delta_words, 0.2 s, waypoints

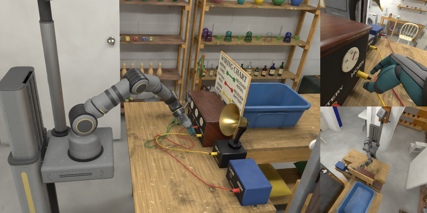R 218 788 1176, 55 83 9, 16 0 -99, 14, tips 13 21 105, 13 58 105, 6 37 62. Base. Camera 847, 3 48 88, 100 -6 0

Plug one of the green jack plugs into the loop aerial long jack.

R left 20 up 20 away 10 tipaway 0 open 1t500499500i500500500m500500500 B500500500
